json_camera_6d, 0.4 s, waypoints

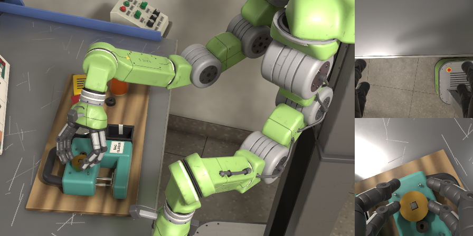R -247 105 1240, -26 95 16, -92 -29 25, 35, tips 18 -26 147, 18 25 147, -18 27 147, -18 -27 147. L -40 291 1066, -26 72 64, 11 -64 76, 126, tips 18 74 147, 18 -74 147, -18 -74 147, -18 74 147. Base. Camera 1008, 6 -75 -66
{"right": {"position": [-0.247, 0.105, 1.240], "rotation": [-0.288, 0.087, -0.954, -0.922, -0.293, 0.252], "gripper": 0.035, "thumb": [0.018, -0.026, 0.147], "index": [0.018, 0.025, 0.147], "middle": [-0.018, 0.027, 0.147], "ring": [-0.018, -0.027, 0.147]}, "left": {"position": [-0.040, 0.291, 1.066], "rotation": [-0.959, -0.270, -0.087, 0.111, -0.638, 0.762], "gripper": 0.126, "thumb": [0.018, 0.074, 0.147], "index": [0.018, -0.074, 0.147], "middle": [-0.018, -0.074, 0.147], "ring": [-0.018, 0.074, 0.147]}, "base": [0.000, 0.000, 0.000]}

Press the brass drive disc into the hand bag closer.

{"right": {"position": [-0.247, 0.110, 1.245], "rotation": [-0.294, 0.084, -0.952, -0.919, -0.300, 0.257], "gripper": 0.061, "thumb": [0.018, -0.038, 0.147], "index": [0.018, 0.039, 0.147], "middle": [-0.018, 0.027, 0.144], "ring": [-0.018, -0.026, 0.144]}, "left": {"position": [-0.039, 0.290, 1.066], "rotation": [-0.959, -0.270, -0.087, 0.111, -0.638, 0.762], "gripper": 0.126, "thumb": [0.018, 0.074, 0.147], "index": [0.018, -0.074, 0.147], "middle": [-0.018, -0.074, 0.147], "ring": [-0.018, 0.074, 0.147]}, "base": [0.000, 0.000, 0.000]}
